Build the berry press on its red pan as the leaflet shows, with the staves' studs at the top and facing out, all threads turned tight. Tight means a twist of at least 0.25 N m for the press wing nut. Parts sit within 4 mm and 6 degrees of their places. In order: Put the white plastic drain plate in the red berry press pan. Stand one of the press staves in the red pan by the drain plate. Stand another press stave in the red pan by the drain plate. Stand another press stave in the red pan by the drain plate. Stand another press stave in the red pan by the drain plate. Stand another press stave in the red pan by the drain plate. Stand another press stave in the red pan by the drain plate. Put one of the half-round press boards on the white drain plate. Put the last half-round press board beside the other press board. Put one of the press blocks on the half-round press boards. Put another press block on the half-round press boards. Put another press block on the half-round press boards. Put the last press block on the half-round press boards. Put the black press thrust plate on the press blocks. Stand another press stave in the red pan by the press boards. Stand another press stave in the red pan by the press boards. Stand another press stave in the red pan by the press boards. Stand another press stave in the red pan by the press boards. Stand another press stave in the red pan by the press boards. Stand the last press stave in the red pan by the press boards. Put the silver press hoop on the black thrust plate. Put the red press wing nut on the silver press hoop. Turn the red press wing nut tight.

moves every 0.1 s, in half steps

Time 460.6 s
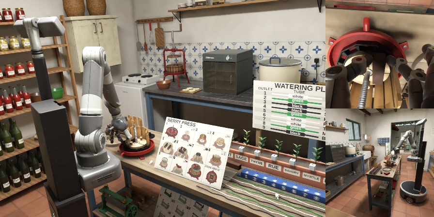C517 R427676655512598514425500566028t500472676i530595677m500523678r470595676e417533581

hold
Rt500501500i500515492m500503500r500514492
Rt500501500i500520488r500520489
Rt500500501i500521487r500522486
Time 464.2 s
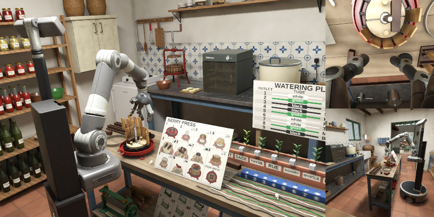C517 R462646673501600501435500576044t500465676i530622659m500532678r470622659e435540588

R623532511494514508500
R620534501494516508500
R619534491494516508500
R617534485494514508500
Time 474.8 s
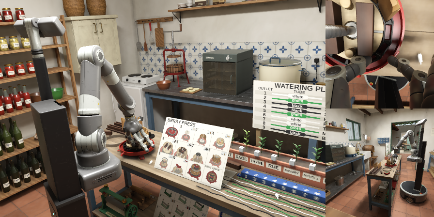C517 R447677642509599510575500434032t500471675i530616665m500527678r470624657e414532578

R493498492t500495500i500506495m500505500
R487492485t500487500m500513500
R489472487t500479500m500521500
R494454496t500475500i500505496m500525500
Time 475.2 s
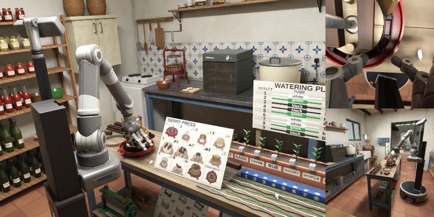C517 R445675640509599511575500434047t500464676i530618663m500535678r470624657e413530573

R494444502500492500500t500472500i500505496m500527500
R488444508502482499500t500471500i500505496m500527500
R479452513502470499500t500471500i500504496m500527500
R471458516502456499500m500519499
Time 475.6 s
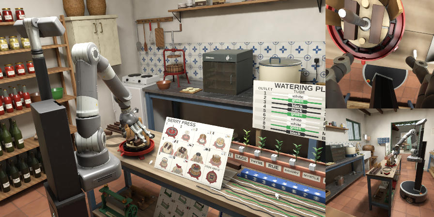C517 R442662641508599513584501445121t500428677i530623659m500572679r470624657e412527563

R461452521504440499500t500488499i500503497
R450442527506426498500t500494499
R447436530506420498500i500503497
R445438532506420500500t500498500i500504496
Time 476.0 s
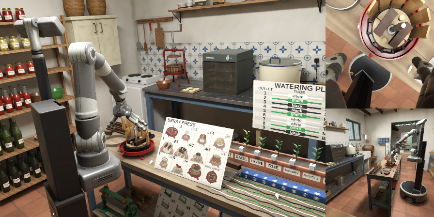C517 R432650647501598520600500496142t500416676i530622660m500582678r470624657e411525555

R447440532505420503500
R449440531506420504500
R447440532506420504500
R447438532504420505500
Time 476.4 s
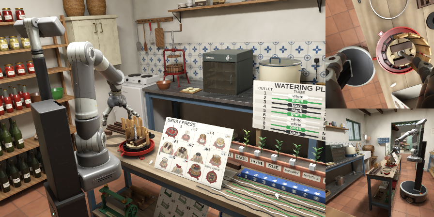C517 R420636654487597521583499555144t500415676i530621660m500582678r470624657e411525553

R446436534502418508500
R445436537502416508500
R445436537502416508500
R444438535501418508500
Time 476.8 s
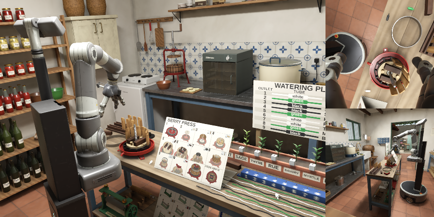C517 R408623661474596511540500592143t500415676i530621660m500582678r470624657e411527561

R453448530501432508500
R468464523500450506500
R483480512499472504500
R493492504499490503500
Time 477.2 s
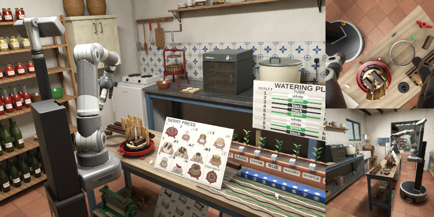C517 R399612666468595498493500600143t500415676i530621660m500582678r470624657e411529571

hold
R500502500
R503502501
B500500498
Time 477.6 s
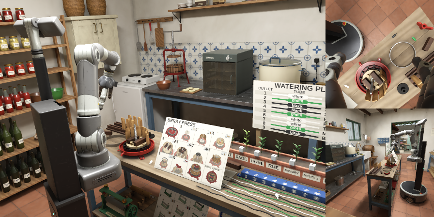C517 R399612667467594497492500600143t500415676i530621660m500582678r470624657e412529572

B500500493
B500500485
B500500476
B500500469
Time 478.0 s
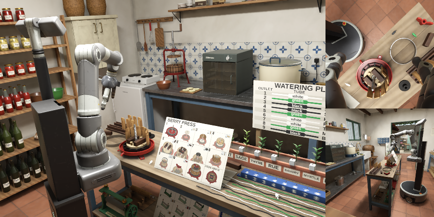C517 R403612666467594498495500600143t500415676i530621660m500582678r470624657e413529571

B500500462
R502500499 B500500455
B500500449
B500500443
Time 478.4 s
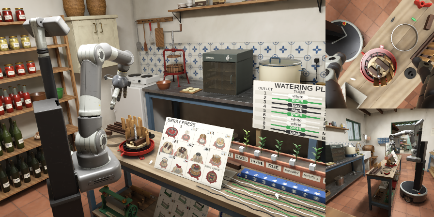C517 R423612664467594503510500599143t500415676i530621660m500582678r470624657e418529568

B500500438
B500500433
B500500429
R502500499 B500500426
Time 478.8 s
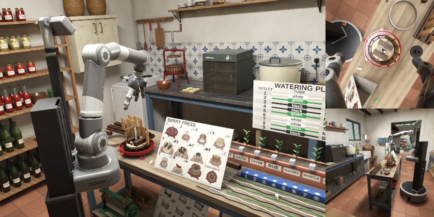C517 R449612656469594510530500595143t500415676i530621660m500582678r470624657e425529563

B500500423
B500500420
B500500419
B500500419
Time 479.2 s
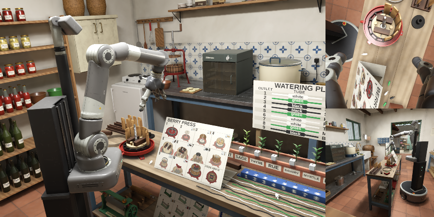C517 R477612639472594517553500585143t500415676i530621660m500582678r470624657e431529555

B500500419
B500500420
B500500421
B500500424
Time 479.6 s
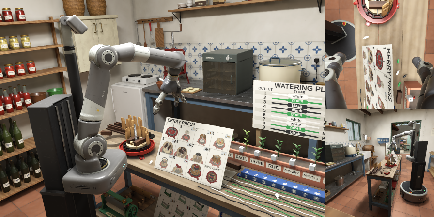C517 R498612619476594523570500571143t500415676i530621660m500582678r470624657e435529546

B500500427
B500500430
B500500434
R498498500 B500500440
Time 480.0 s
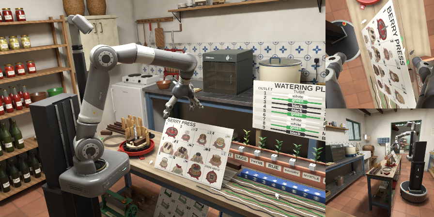C517 R516612591483594528585500552143t500415676i530621660m500582678r470624657e437529537

B500500446
B500500451
B500500458
B500500465
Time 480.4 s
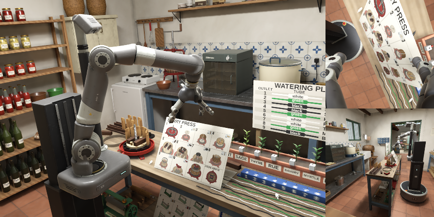C517 R523612574487594530592500540143t500415676i530621660m500582678r470624657e437529531

R500500502 B500500472
B500500479
B500500487
R498500502 B500500494
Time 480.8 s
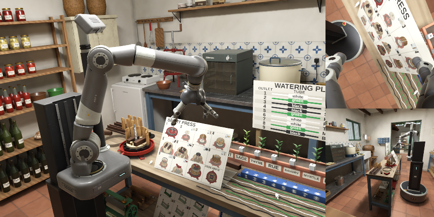C517 R526612563489594531595500532143t500415676i530621660m500582678r470624657e437529528

B497500499
B491500501
B485500501
B478500500
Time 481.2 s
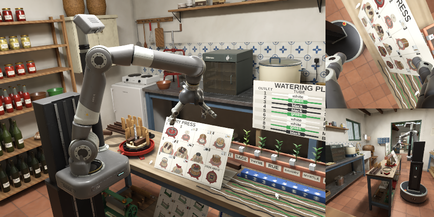C517 R523612566489594531595500532143t500415676i530621660m500582678r470624657e434529530

B471500500
B465500500
B460500500
B454500500
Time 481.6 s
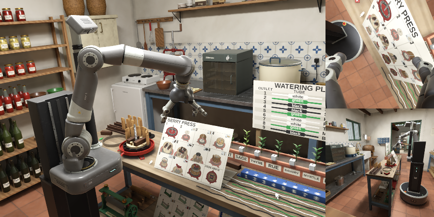C517 R512612576489594531595500532143t500415676i530621660m500582678r470624657e423529540

B449500500
B444500500
B440500500
B437500499
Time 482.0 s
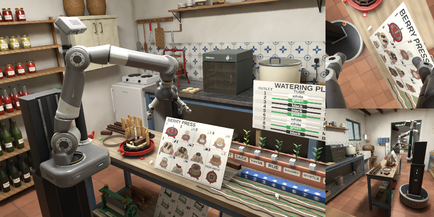C517 R493612592489594531595500532143t500415676i530621660m500582678r470624657e404529557

B435500499
B432500500
B430500500
B429500499
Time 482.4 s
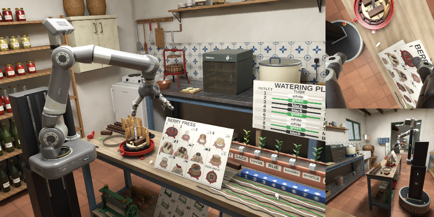C517 R471612612489594531595500531143t500415676i530621660m500582678r470624657e382529577

B429500499
B430500500
B431500500
B432500500
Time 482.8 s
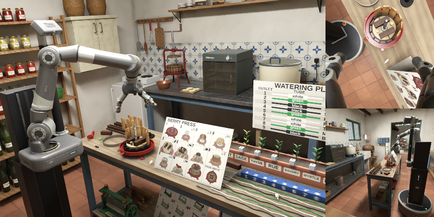C517 R447612632489594531595500531143t500415676i530621660m500582678r470624657e358529597

B434500499
B437500499
B441500500
B445500500
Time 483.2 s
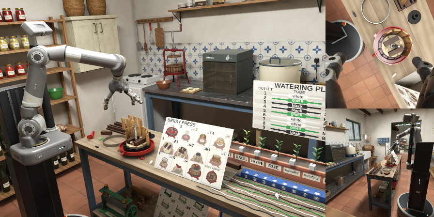C517 R426612651490594531595500531143t500415676i530621660m500582678r470624657e337529616

B449500500
B454500499
B460500499
B466500500
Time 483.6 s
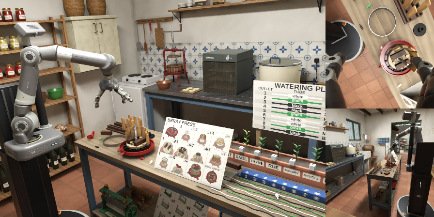C517 R412612663490594531595500531143t500415676i530621660m500582678r470624657e321529630

B472500500
B478500500
B485500500
B491500500
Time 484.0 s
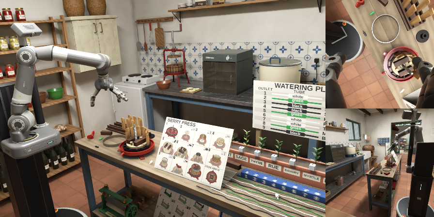C517 R403612672490595531595500531143t500415676i530621660m500582678r470624657e314529637

B497500503
B500500516
B501500533
R498500504 B500500544
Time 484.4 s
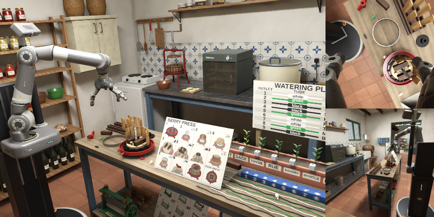C517 R401612676489594531594500534143t500415676i530621660m500582678r470624657e313529639

B500500543
B500500531
B500500513
R502500496
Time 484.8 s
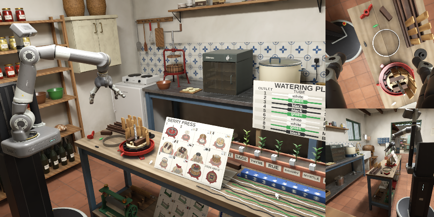C517 R397612691485595529590500544143t500415676i530621660m500582678r470624657e313529643

hold
hold
hold
R495514514502484500500
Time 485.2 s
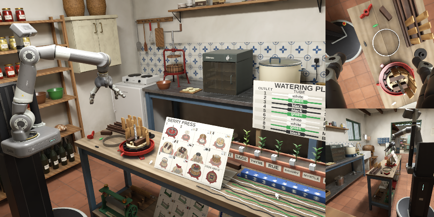C517 R397612690485594529590500544143t500415676i530621660m500582678r470624657e314529643

R490532529502466502500
R485552547502446502500
R480564561504432502500
R477570569504424504500
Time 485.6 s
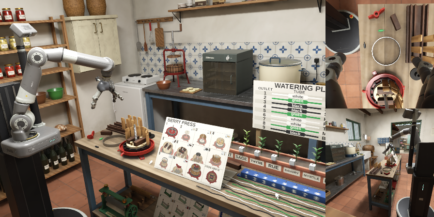C517 R393623700473593523566500575143t500415676i530621660m500582678r470624657e323533647

R477574571504422506500
R475574570502422506500
R473572570502424506500
R473572570502424506500
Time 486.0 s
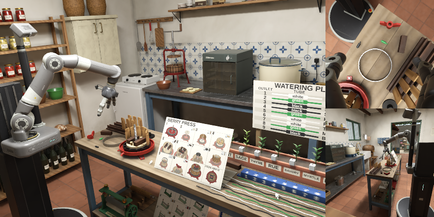C517 R388639715460591504511500599143t500415676i530621660m500582678r470624657e339544658

R475574570500422506500e545564575
R475574572500422504500e533566582
R471574572498422504500
R471572570498422504500
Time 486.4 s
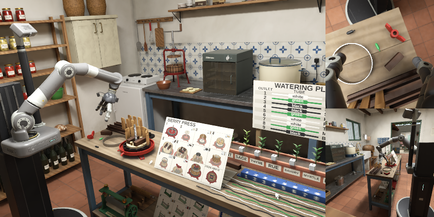C517 R382656730461589478451500587143t500415676i530621660m500582678r470624657e348560676

R471572570498424504500
R471572568496426504500
R472566562496430502500
R479550549496446500500
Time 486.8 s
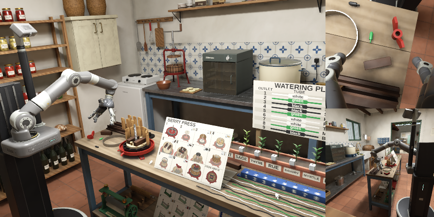C517 R377670743474587458415499552143t500415676i530621660m500582678r470624657e346576695

R486532531498464498500
R493516514500482498500
hold
hold
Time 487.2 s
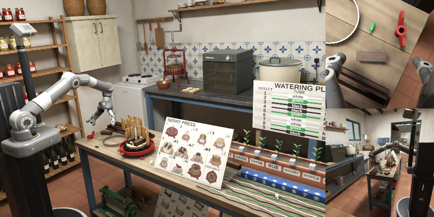C517 R374676749485586452405500530143t500415676i530621660m500582678r470624657e343580700

R500498500
R498502500
R500520500
R502538496
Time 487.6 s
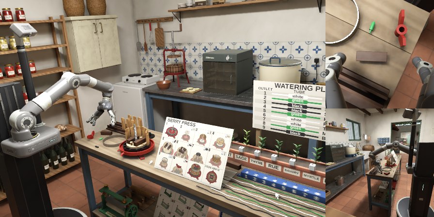C517 R375678749485587452405500531143t500415676i530621660m500582678r470624657e344581700

R500548496502500502500
R498550498
R500544500
R500534500
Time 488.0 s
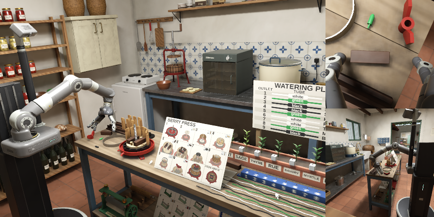C517 R375688749484587453405499531143t500415676i530621660m500582678r470624657e346586701

R500518500
hold
hold
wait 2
Rt500504500i500505495m500489502r500502498
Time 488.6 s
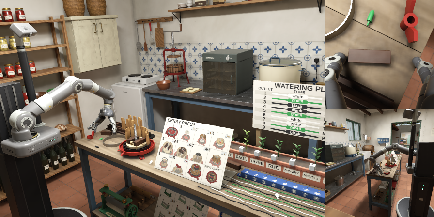C517 R375691749484587453405499531143t500415676i530621660m500582678r470624657e346587702

Rm500484504
Rm500484503r500502498
Rt500503500i500505495m500483502r500503497
Rt500504500m500483502
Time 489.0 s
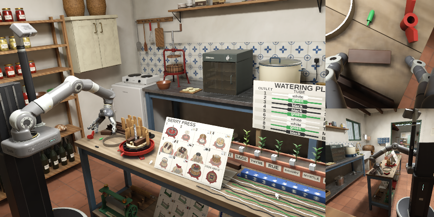C517 R375691749484587453405499531121t500419676i530622660m500564681r470625657e346587702

Rt500504500m500484501
Rt500506500m500484500
Rm500484499
Rt500504500i500505495m500484499
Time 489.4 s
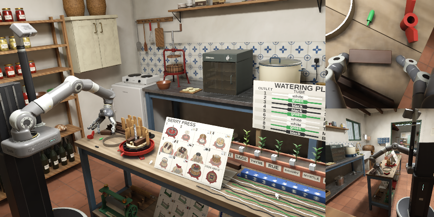C517 R375691749484587453405499531095t500425676i530622660m500544682r470625656e346587702

Rm500484498
Rm500484497
Rt500500499m500484497
Rt500498499i500505495m500484496
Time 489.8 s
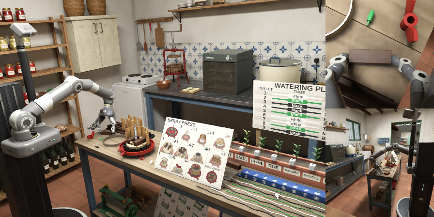C517 R375691749484587453405499531084t500424676i530622659m500531681r470625656e346587702

Rt500497500m500484496
Rm500485496
Rt500502503i500505495m500485496
Rt500508504m500485495
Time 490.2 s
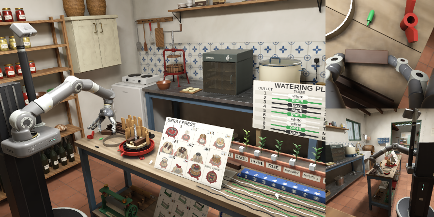C517 R375691749484587453405499531085t500416674i530622659m500525680r470625656e346587702

hold
R500498500
R498478498t500512500i500505495
R500454498500502500500t500514500
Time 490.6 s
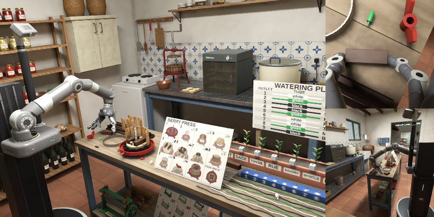C517 R375690749484587453405499531085t500416675i530623659m500525680r470625656e346586701

R511436493500510500500t500514500i500505495
R523432486500520500500t500519501i500505495
R540442477500536500500t500521503
R554456466498550500500t500521505i500504496
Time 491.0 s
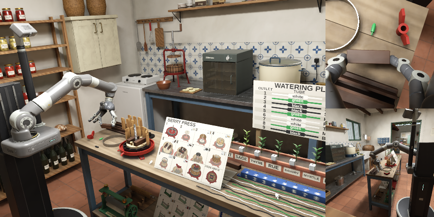C517 R379675746478587457411500545082t500423674i530625657m500529680r470625656e347580697

R569466457498562502500
R578470449500574502500
R582468441500580500500
R582466437500582500500
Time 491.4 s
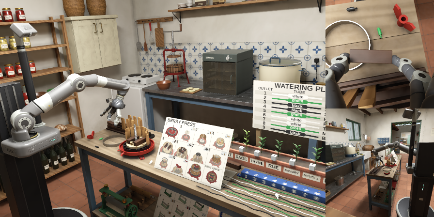C517 R396668736458587474448500585082t500427676i530626656m500533681r470625656e357582686

R581466435500584500500
R579466433502584500500
R575466431502582500500
R571466429502582500500
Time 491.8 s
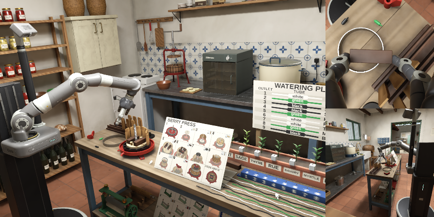C517 R411661723451587501502500600082t500427676i530626656m500533681r470626656e365577668

R565466428500584500500
R561466428500584500500e485442431
R559466428502584498500
R555466426500584498500
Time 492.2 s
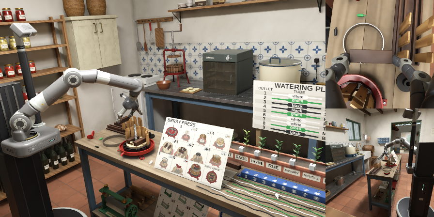C517 R427653706464587534569500573082t500428676i530626656m500533681r470626656e363565652

R551466423500582498500
R549466423500582498500
R545466423500584500500
R541466423500584498500
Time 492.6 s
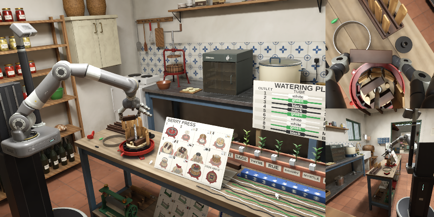C517 R439646689492587549599501516082t500428676i530626656m500533681r470626656e353552643

R535466422500580498500
R531468426500576498500e446458502
R531480432500570498500
R526494442498564500500
